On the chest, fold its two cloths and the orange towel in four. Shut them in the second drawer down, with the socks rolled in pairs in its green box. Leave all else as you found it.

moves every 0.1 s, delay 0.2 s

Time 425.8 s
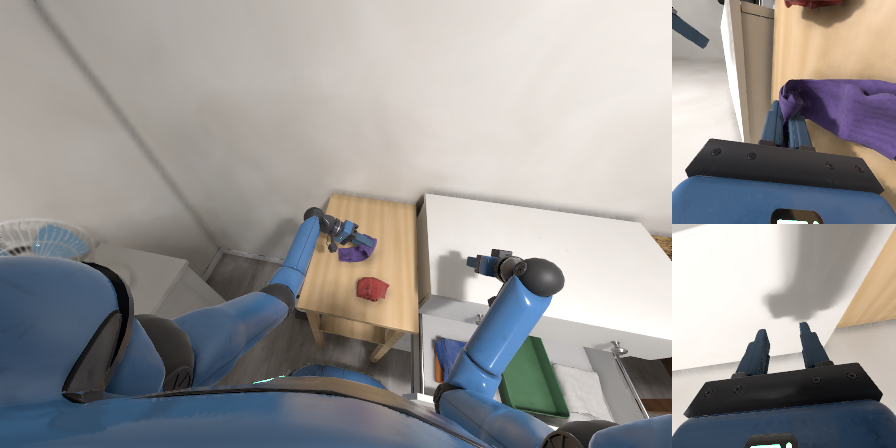C552 R609652333512581557402500520043e566653247 L533676364588543480460590517011e462642299 E511552

hold
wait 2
L499502500500498501500
L497504500501497502500
L495506499501495503500
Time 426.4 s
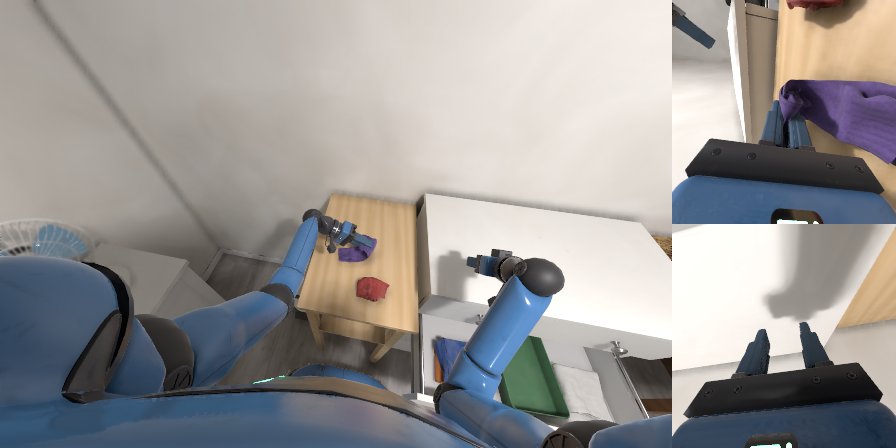C552 R609652333512581557402500520043e566653247 L533676364589540479462591516011e462642299 E511552

L493508499501494505500
L491508499502493507500
L491507499502493508500
L493505498501494507500
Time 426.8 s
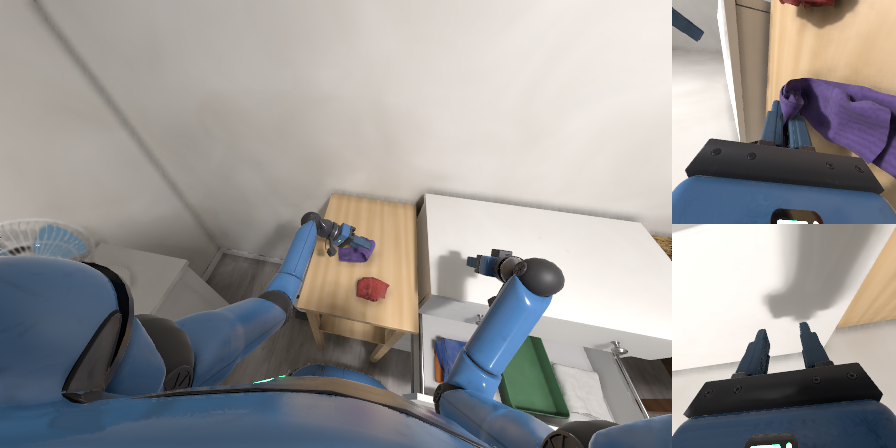C552 R609652333512581557402500520043e566653247 L531679364588546486456589515011e460645294 E511552

L495503498500495506500
L497502499
hold
hold
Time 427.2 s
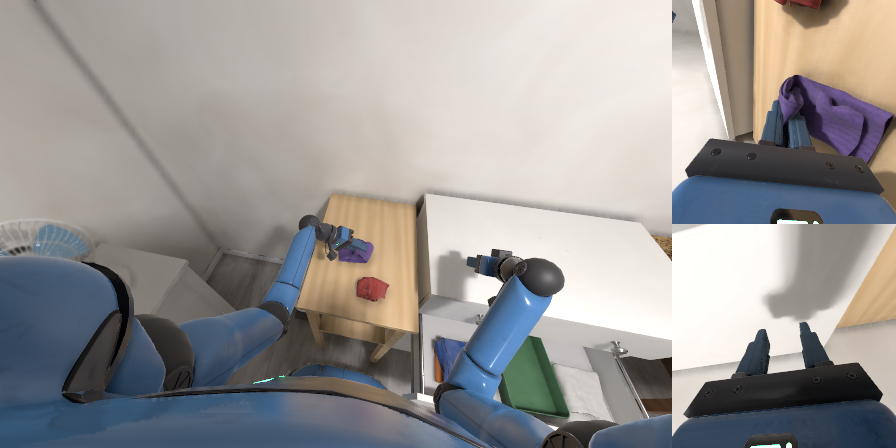C552 R609652333512581557402500520043e566653247 L527681363583555495445583511011e459648288 E511552

hold
L499500496500499504500
L498500494501499508510
L500499495501499507500
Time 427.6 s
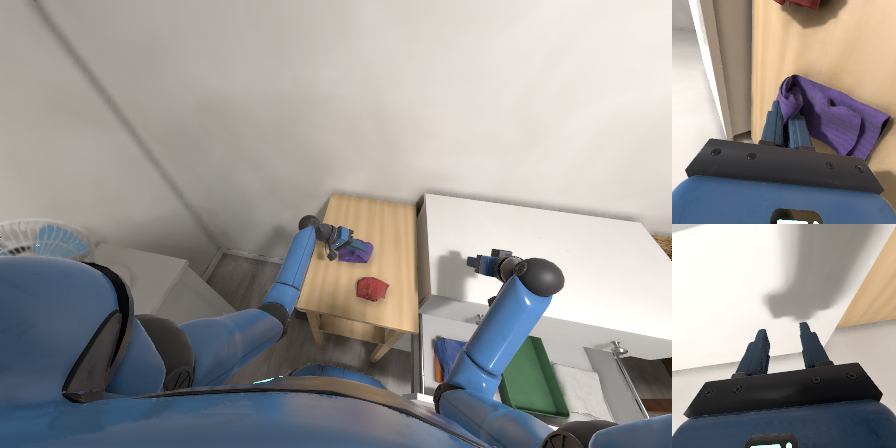C552 R609652333512581557402500520043e566653247 L527682363582558496443581511011e459648287 E511552

L503497498501499506520
L503496499501500507500
L502496500500500508516
L501497501501499510500
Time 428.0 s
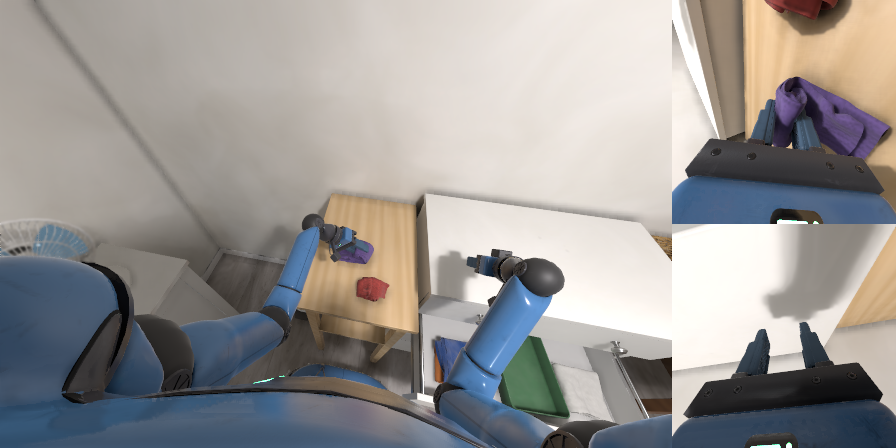C552 R609652333512581557402500520043e566653247 L527681362576565498435575512031e460649286 E511552

L499497500501499513512
L498497499501499514500
L498498500502499515512
L497499500503499516500
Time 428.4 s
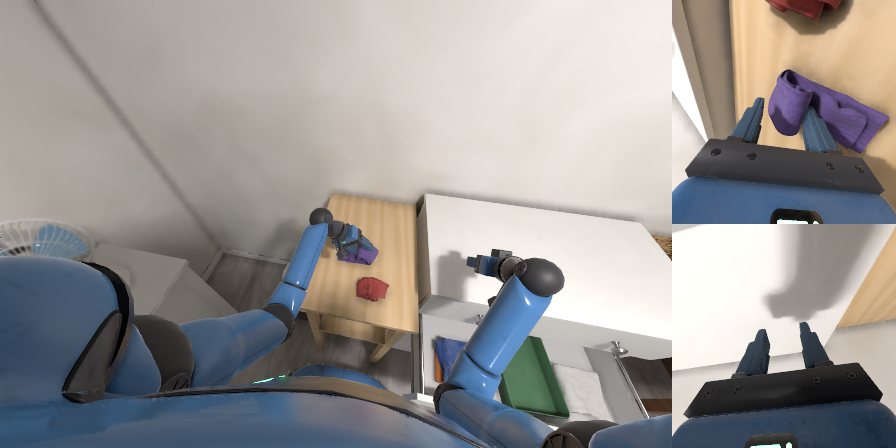C552 R609652333512581557402500520043e566653247 L527680361563577500423563511054e463648287 E511552

L497499500503499516510
L497499500502499515500
L498500500502498515506
L499501500503498516500
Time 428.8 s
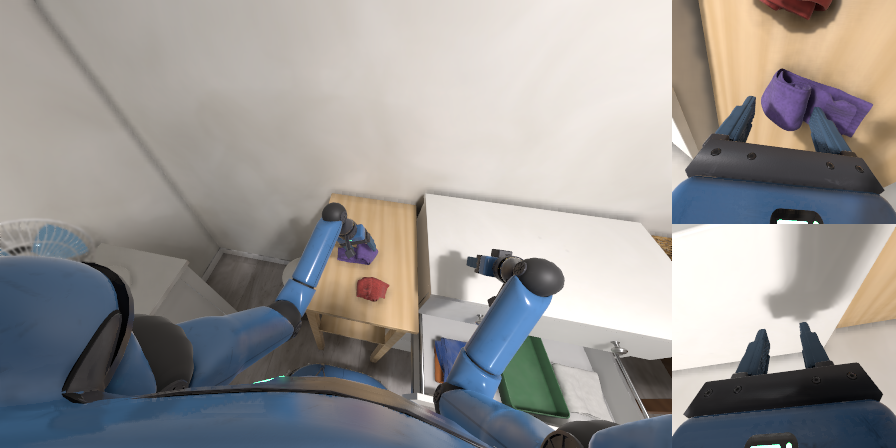C552 R609652333512581557402500520043e566653247 L526679362543590504410543512076e467646289 E511552

L499501500503499516500
L499502500502499515500
L500502500502499513500
L500502500502499511500
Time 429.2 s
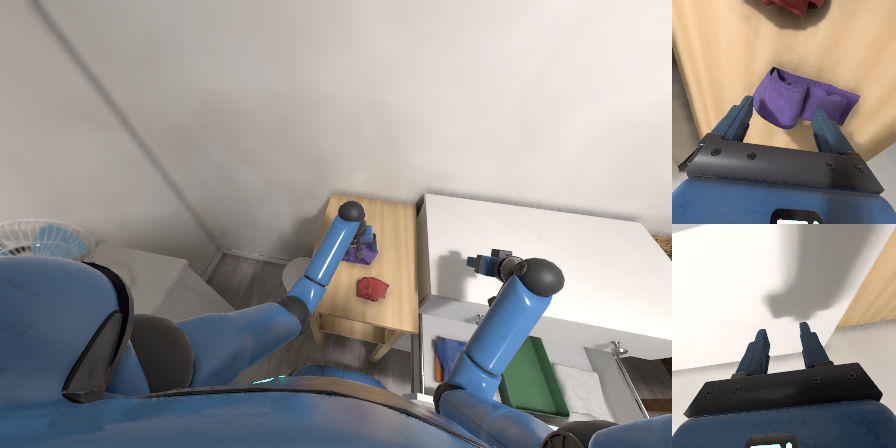C552 R609652333512581557402500520043e566653247 L525680362518598508402517511082e474643291 E511552

L500502500503499509503
L500500500502499505500
hold
hold
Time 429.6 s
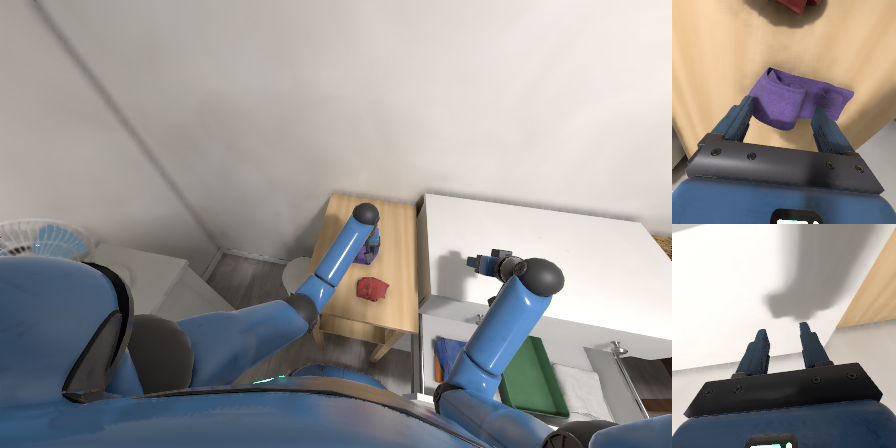C552 R609652333512581557402500520043e566653247 L526681362505599512401504510082e477642292 E511552

hold
hold
hold
L500500500501502505477
L499500500503503509471
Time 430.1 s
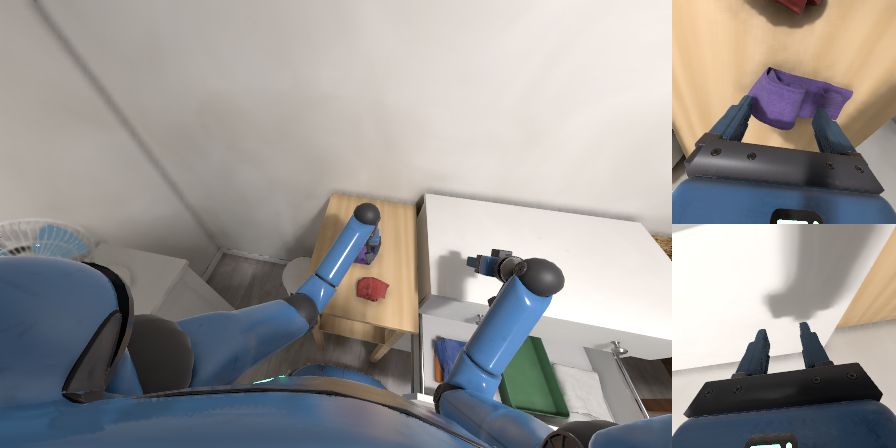C552 R609652333512581557402500520043e566653247 L526681362505599512401503510085e478642292 E511552

L499500500503502509500
L500501500502501507470
L501505499501500506500
L500508499501500506500
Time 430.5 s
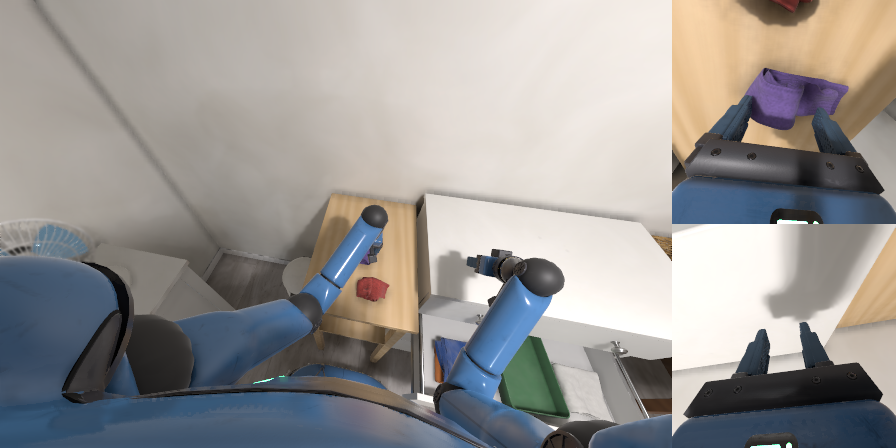C552 R609652333512581557402500520043e566653247 L525681362494599515401492512085e480641292 E511552

L500511500501500506500
L501512500501500505473
L501508500
hold
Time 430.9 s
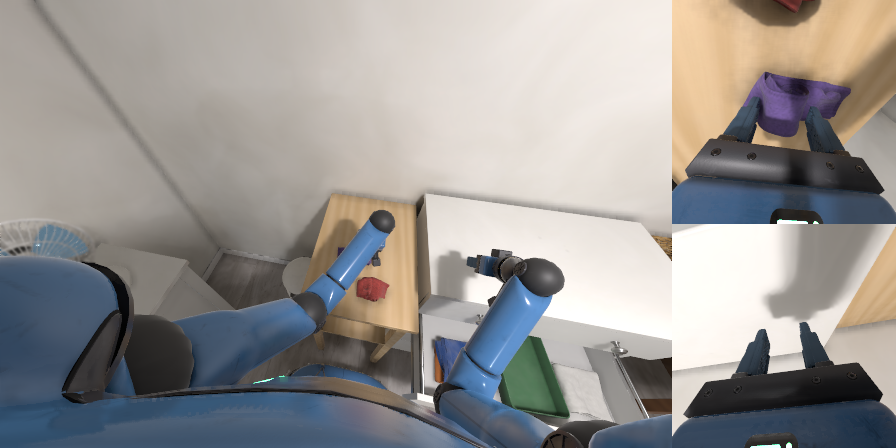C552 R609652333512581557402500520043e566653247 L526685362485597516402483512058e483640292 E511552

hold
L499502500500500500490
L499502500500500500490
L500501500500500500504
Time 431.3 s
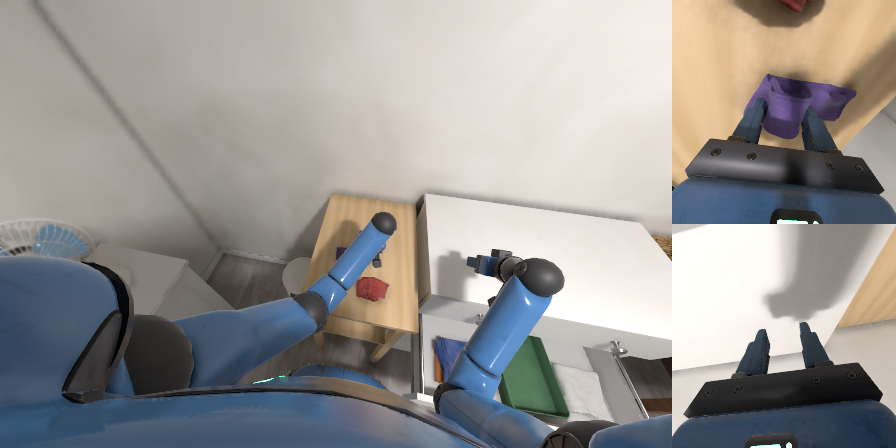C552 R609652333512581557402500520043e566653247 L526686362484597517403481512046e484640292 E511552

hold
L499501500500500501496
L498501500
L497501500499500500490
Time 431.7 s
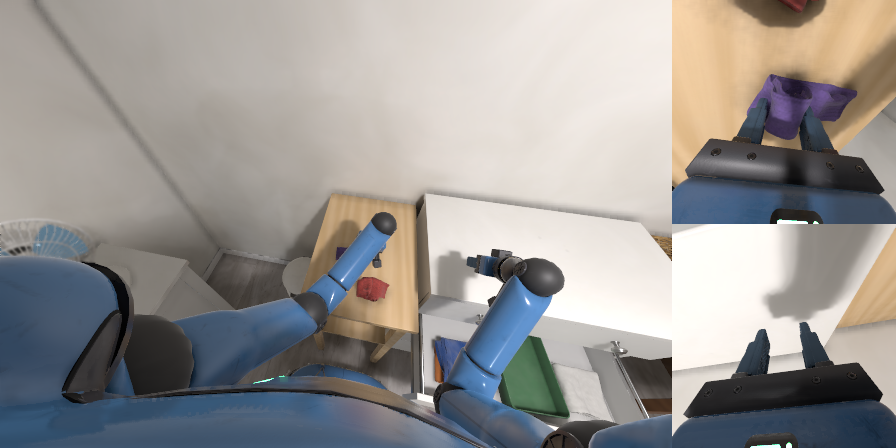C552 R609652333512581557402500520043e566653247 L526686362483597517403481512047e484640292 E511552

L496501500499500500490
L496501500500500500490
L497501500
L497500500500500500490
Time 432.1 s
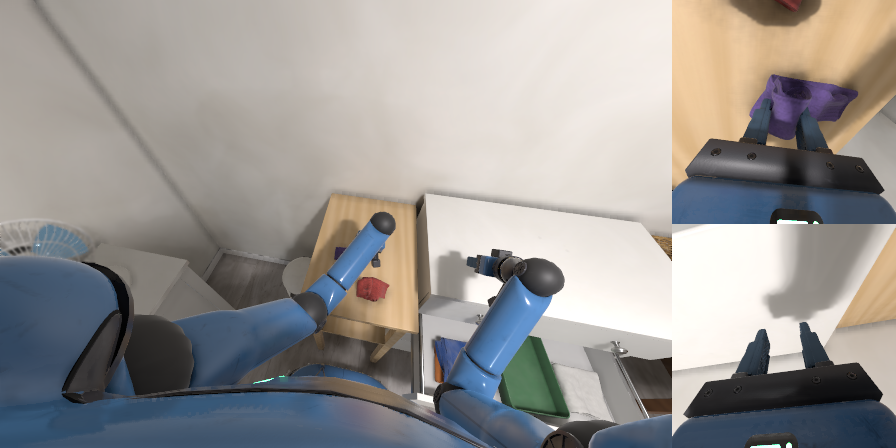C552 R609652333512581557402500520043e566653247 L525686362483597517403481512037e483640292 E511552

L496500501
L496500501500500500490
L497500500500500500490
L497500500500500500490
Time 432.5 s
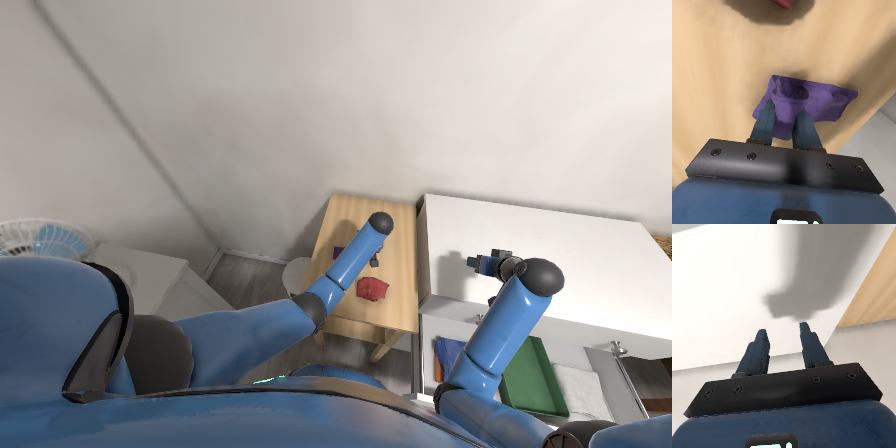C552 R609652333512581557402500520043e566653247 L523686362483597517403481512027e482640292 E511552

hold
L499501500500500500491
L500501500500500500491
L500501500500500500491
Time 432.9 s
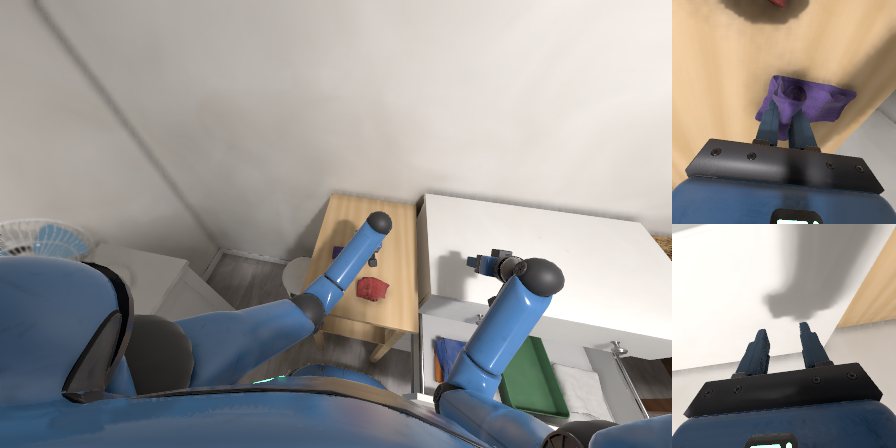C552 R609652333512581557402500520043e566653247 L523686362483597517403481512019e482641292 E511552

L500501500500500500493
L500501500500500500493
L500501500500500500493
hold
L500501500500500500494
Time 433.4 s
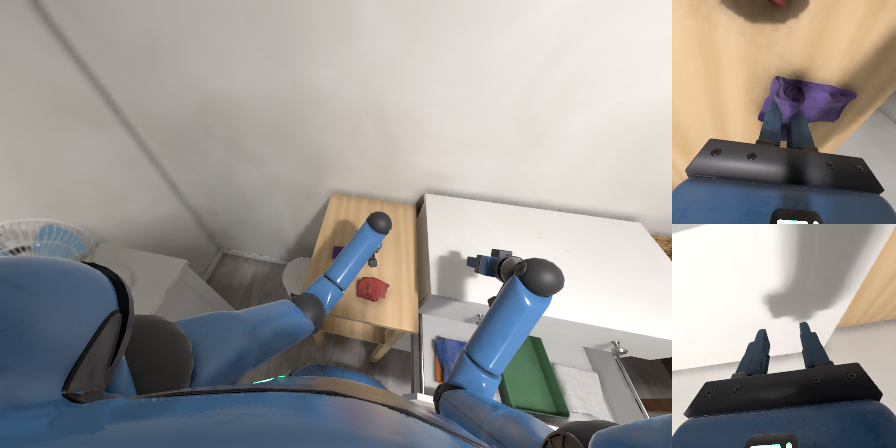C552 R609652333512581557402500520043e566653247 L522686362484597517403481512014e482641291 E511552

L500501500500500500494
L500501500500500500494
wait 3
L501498499499500497500
L502496499499500493500
L502493499499501489500
L503491499498501486500
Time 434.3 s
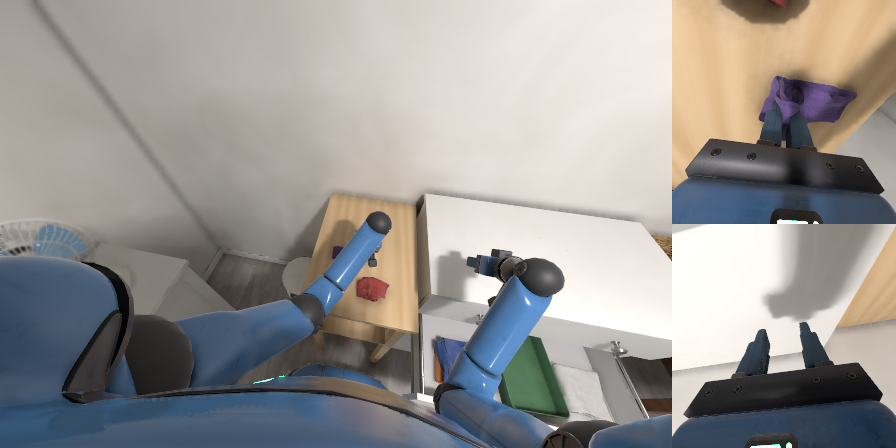C552 R609652333512581557402500520043e566653247 L523685362485598517402483512013e481641291 E511552

L504491499498501485500
L504492499498501484500
L504493499497502484500
L504492499497502485500
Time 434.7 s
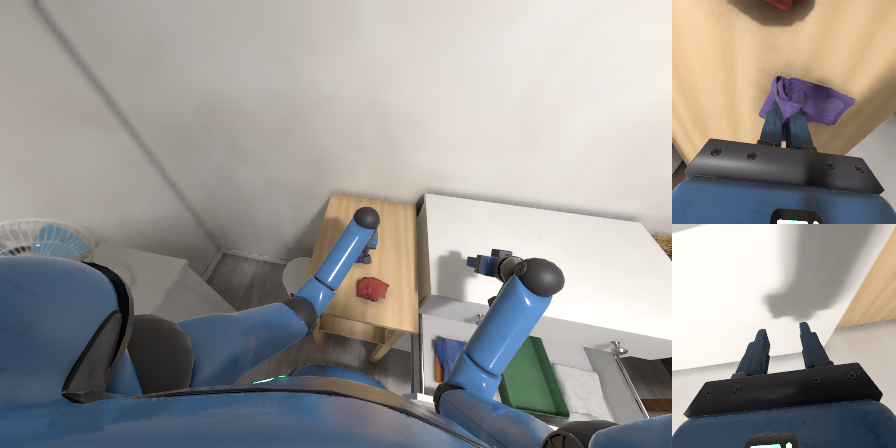C552 R609652333512581557402500520043e566653247 L524682362508599514401506514013e475644289 E511552

L504493498497502485500
L504494498497502484500
L504494498496502484500
L503496498496502485500
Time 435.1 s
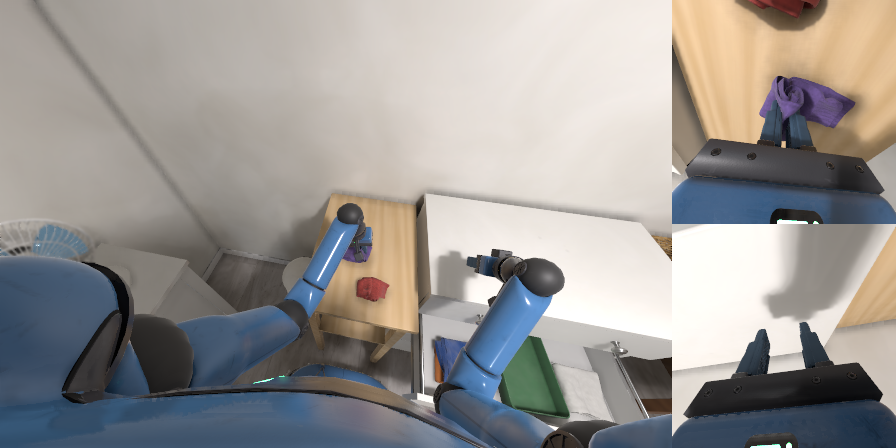C552 R609652333512581557402500520043e566653247 L526679361528596510405526516012e471645289 E511552

L503498498497502485500
L504499498497502484500
L504501498496502484500
L503502498496502485500
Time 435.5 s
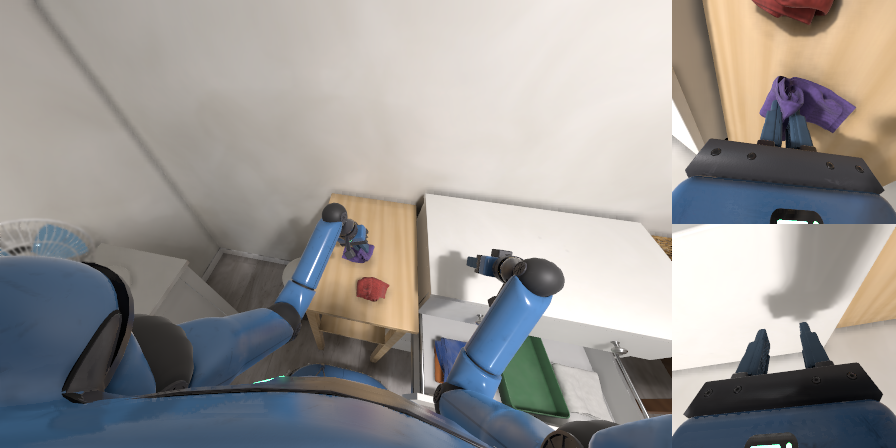C552 R609652333512581557402500520043e566653247 L527677360549587504414548517012e466647288 E511552

L503503498497501485500
L503505498497501484500
L501506498496501485500
L498507499497501487500
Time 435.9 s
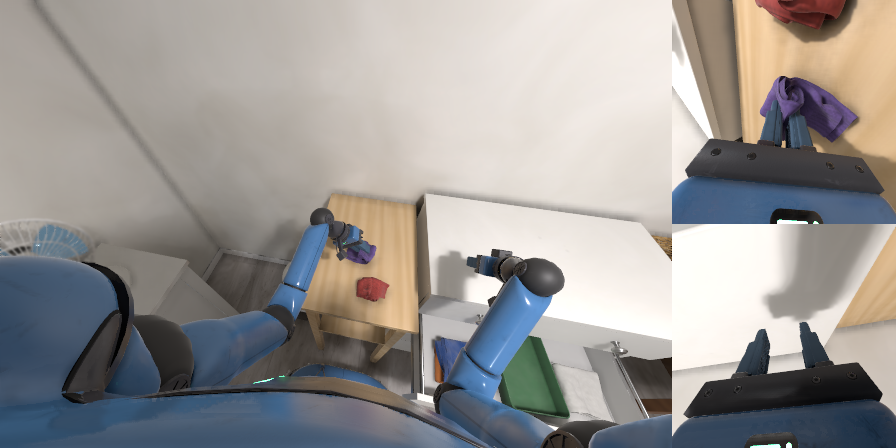C552 R609652333512581557402500520043e566653247 L529678359568573498428568515012e462648286 E511552

L498507499498501489500
L498505499498500492500
L498503499499500495500
hold
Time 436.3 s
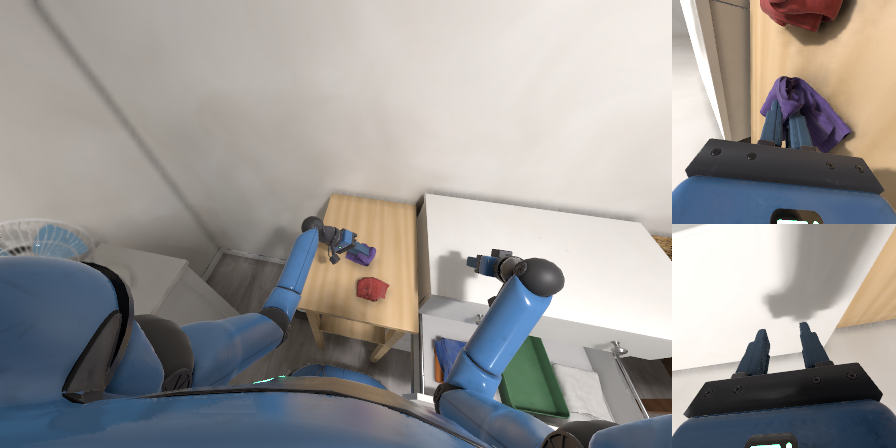C552 R609652333512581557402500520043e566653247 L529681359581558494443581513012e460649285 E511552

hold
hold
hold
hold
L501500500
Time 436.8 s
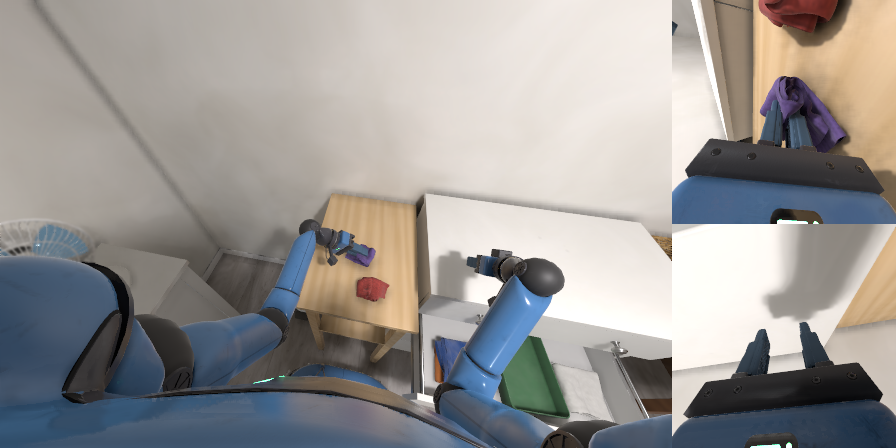C552 R609652333512581557402500520043e566653247 L528682359584554493447584512012e459649285 E511552

hold
L501499499
hold
L500500500
hold
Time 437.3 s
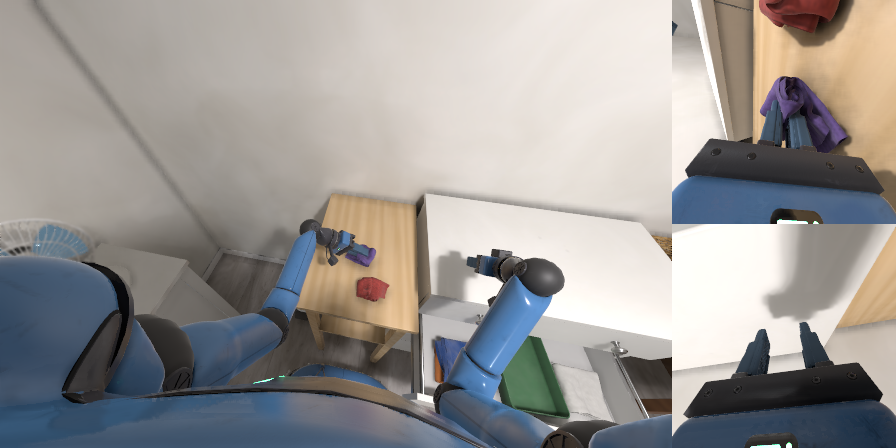C552 R609652333512581557402500520043e566653247 L529682359584554493447584512012e459649285 E511552

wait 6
L498499502500506502500
L497498503500510504510
L499497502501509505500
L503496500502505506519
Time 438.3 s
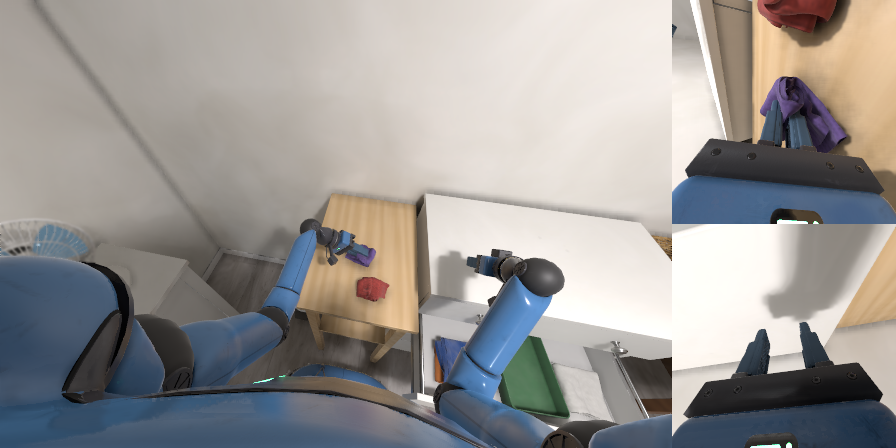C552 R609652333512581557402500520043e566653247 L528682359583556490446583514012e459648287 E511552

L504495499502502508500
L502495499503500511530
L500497499503499513500
L499498500504499514513
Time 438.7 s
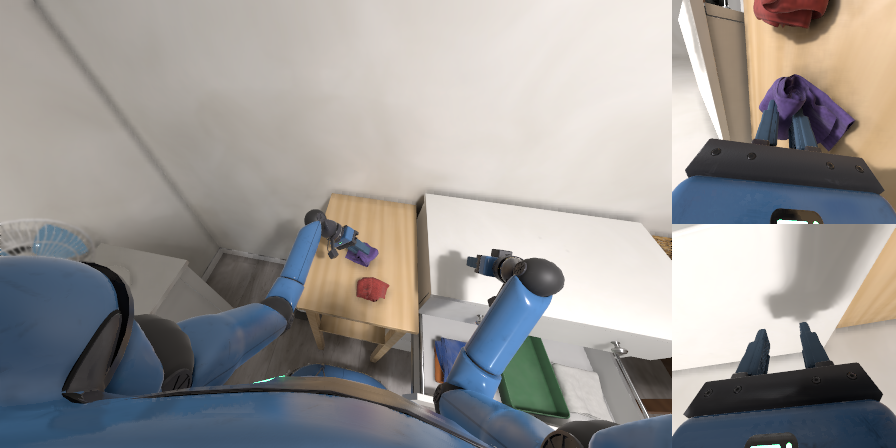C552 R609652333512581557402500520043e566653247 L529680359574565485438575521034e463646291 E511552

L499498501504499515500
L498498501504499515512
L499498500505499515500
L499498499506499515510
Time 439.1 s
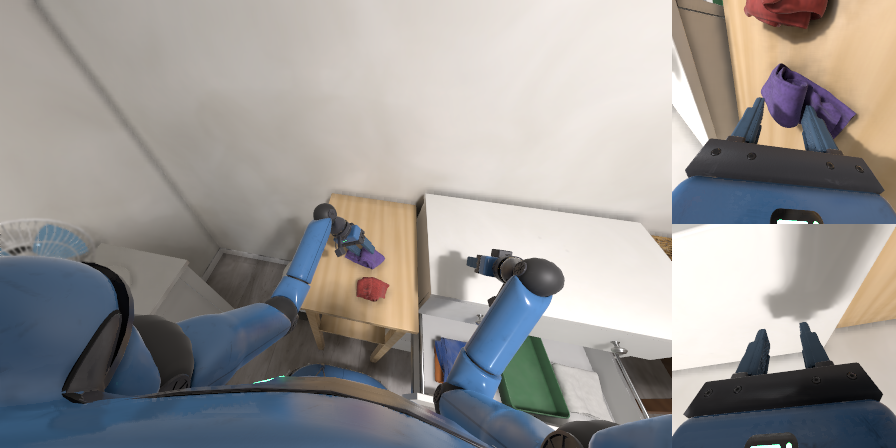C552 R609652333512581557402500520043e566653247 L529680360560579490424561524054e465645292 E511552

L500497500505499515500
L500498500504499515508
L500500500505499515500
L501501500506499514504
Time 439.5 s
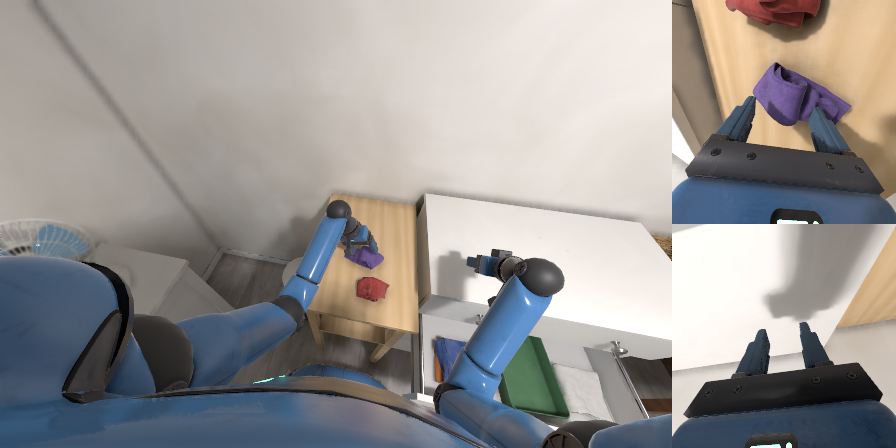C552 R609652333512581557402500520043e566653247 L528679360540591497412540526076e470644292 E511552

L502501499505499514500
L502502499504498513500
L502503499504499512500
L501503499504499510500
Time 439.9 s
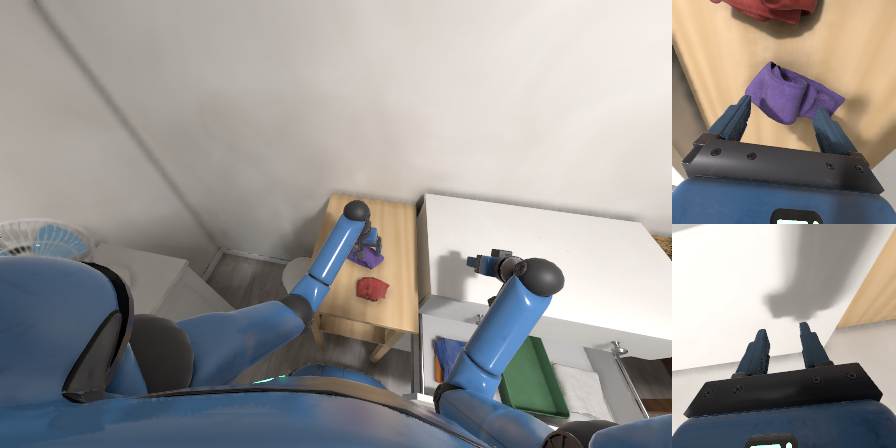C552 R609652333512581557402500520043e566653247 L529679359519598505405517527088e475643292 E511552

L500502500503499505500
L500501500501500502500
hold
hold
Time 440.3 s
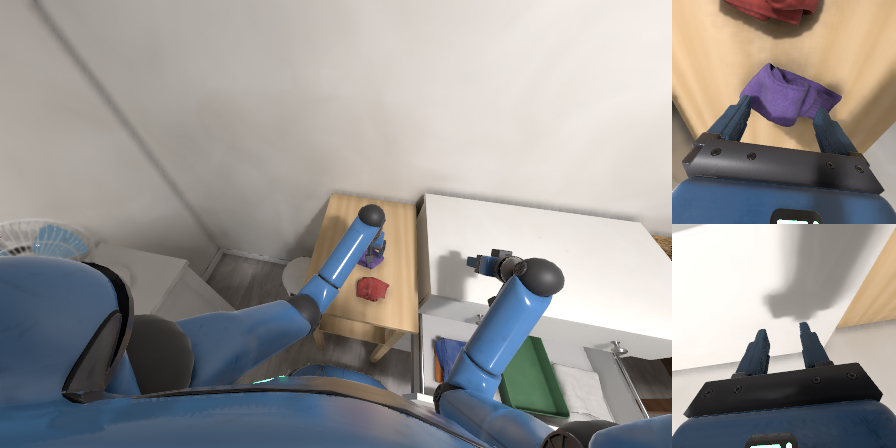C552 R609652333512581557402500520043e566653247 L529680359505599511403502526088e479642291 E511552

L498499499502501503469
L496499499505502507466
L497501499504502508500
L498503500502501507500
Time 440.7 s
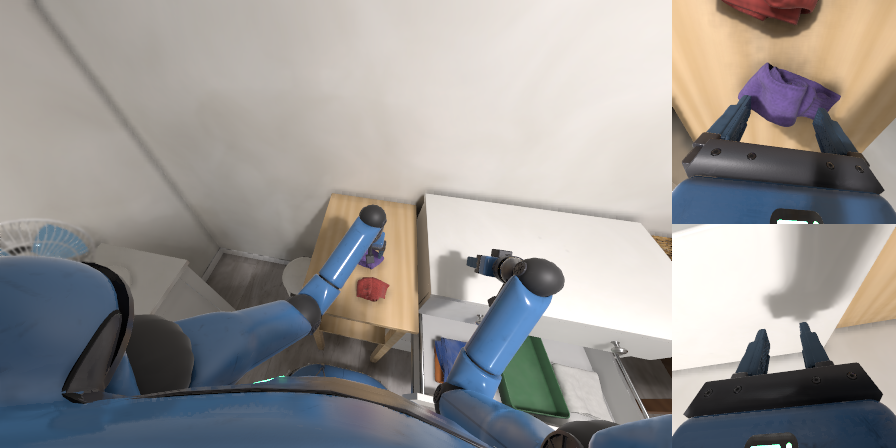C552 R609652333512581557402500520043e566653247 L529680359503599512404499526088e480642291 E511552

L499506500502500506500
L500509500502500505478
L501511500502501505500
L502511499502501505500
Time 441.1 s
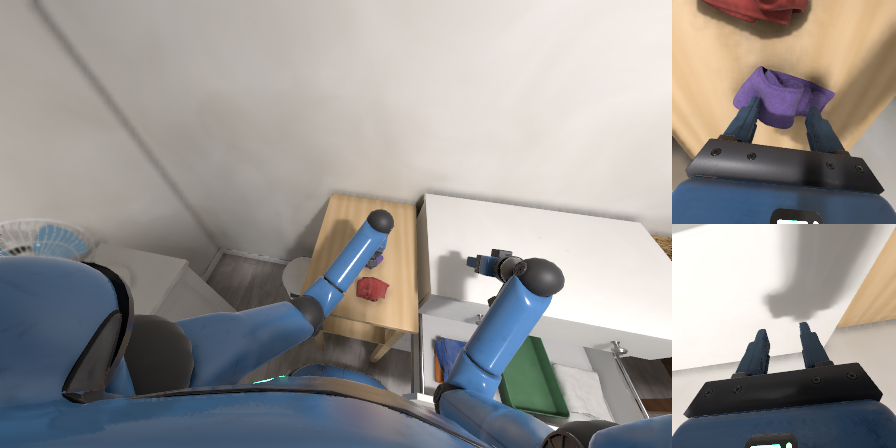C552 R609652333512581557402500520043e566653247 L528682359491598517405486528051e482641290 E511552

L502507499
L500503500500500502500
L500504500500500501494
L500504500
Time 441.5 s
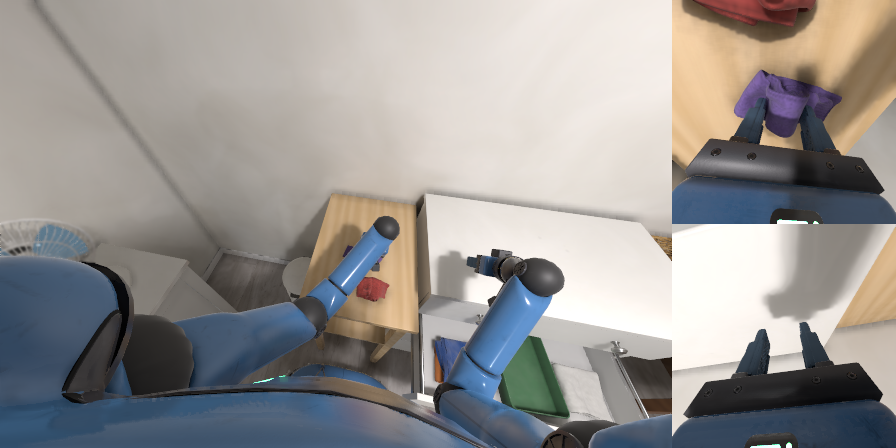C552 R609652333512581557402500520043e566653247 L529685359486597520406481528050e483641290 E511552

L499503500
hold
L498503500500500500492
L497503501
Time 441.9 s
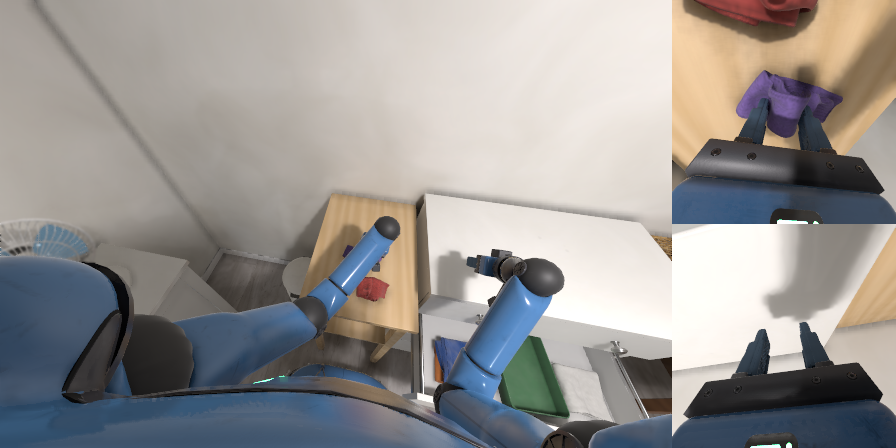C552 R609652333512581557402500520043e566653247 L529685359485597520406480528044e484641290 E511552

L497502501500500501495
L496502501
L496501501500500501493
L496501501
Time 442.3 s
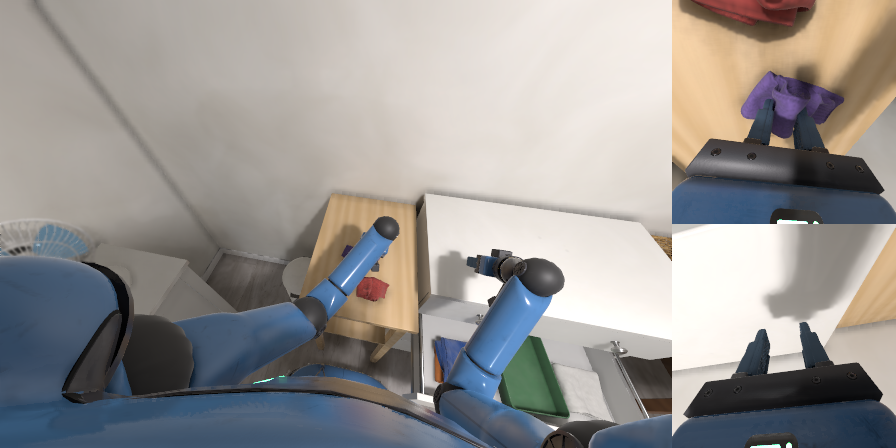C552 R609652333512581557402500520043e566653247 L528686359485597520406480528031e483641290 E511552

L496501501500500500494
L496501501
L496501501500500500491
L497500501500500500491
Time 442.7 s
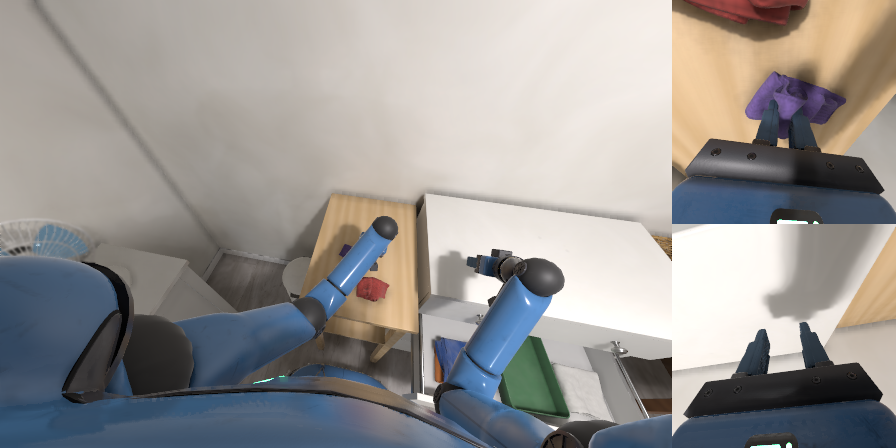C552 R609652333512581557402500520043e566653247 L527686360485597520406480528019e483641289 E511552

L497500501500500500493
L498501501500500500493
L499501500500500500494
L500500500500500500494
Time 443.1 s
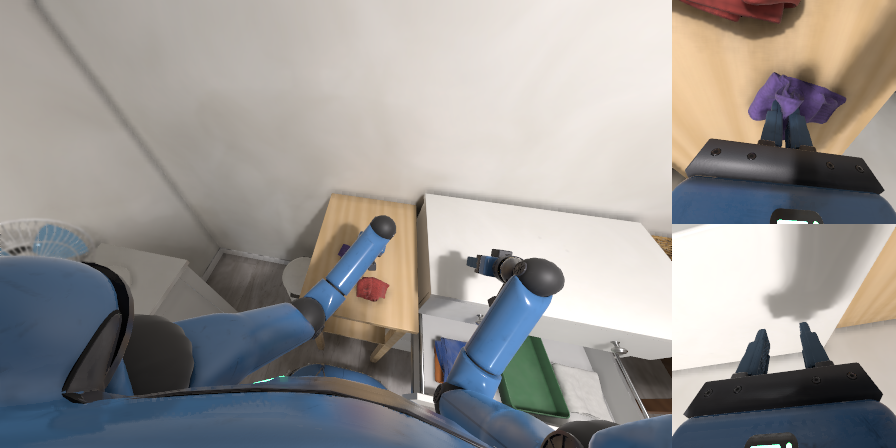C552 R609652333512581557402500520043e566653247 L526686360485597520406480528011e482642289 E511552

L500500500500500500494
L500501500
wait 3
L500498500499501498500
L500496500498501494500
L500493500497501490500
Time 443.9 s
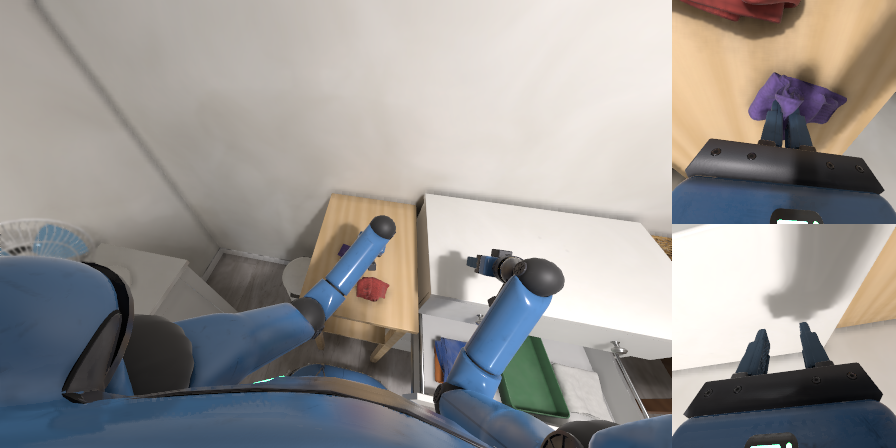C552 R609652333512581557402500520043e566653247 L526686360486597520406481528011e482642289 E511552

L500490500496502487500
L499489500496503486500
L499489500496503486500
L499489501495502485500
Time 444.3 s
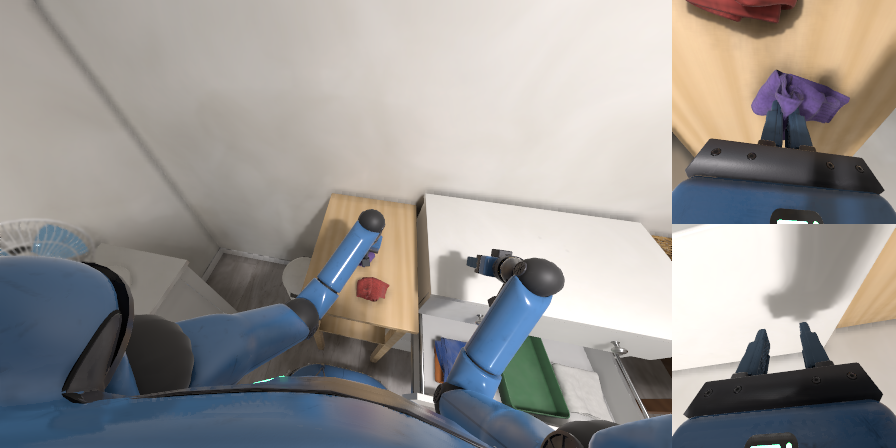C552 R609652333512581557402500520043e566653247 L526682360505599514405500532011e477644289 E511552

L499488501495502485500
L499488501495502486500
L498488501495503486500
L498488501495503486500
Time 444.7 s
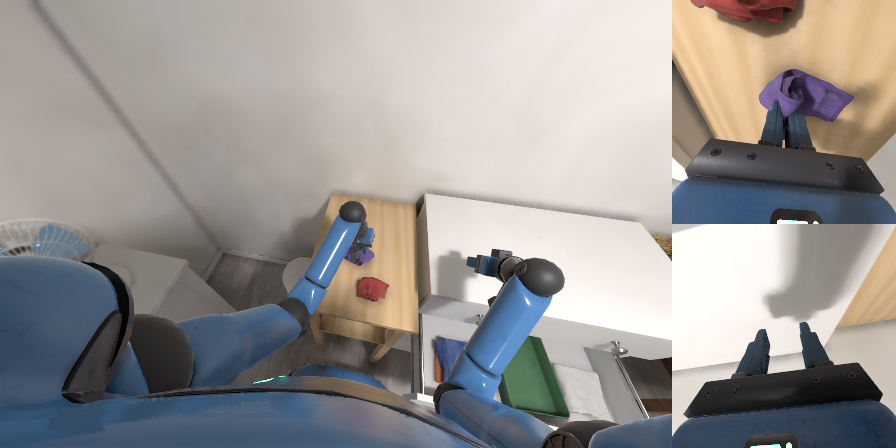C552 R609652333512581557402500520043e566653247 L525677360525597508408521534011e473644290 E511552

L498488501495502486500
L498488501495502486500
L498488501494502486500
L498489501493502486500
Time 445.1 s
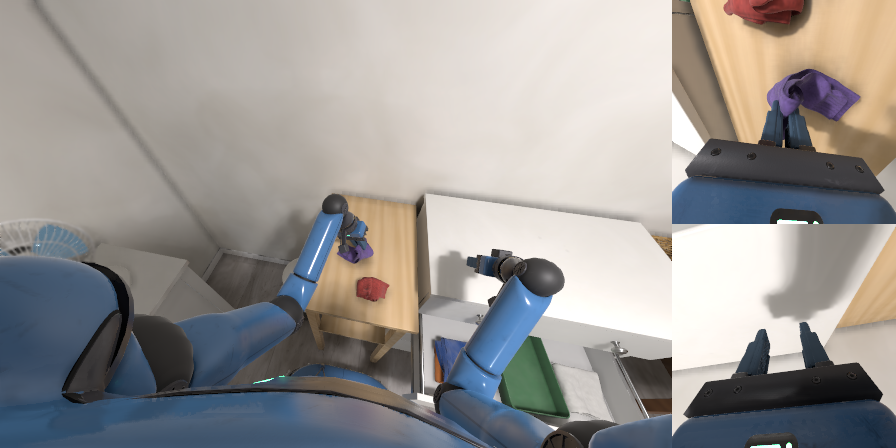C552 R609652333512581557402500520043e566653247 L524672361544590500416542535011e468645292 E511552

L498489501493502486500
L498489500493502486500
L498490500494502487500
L499492501495502489500
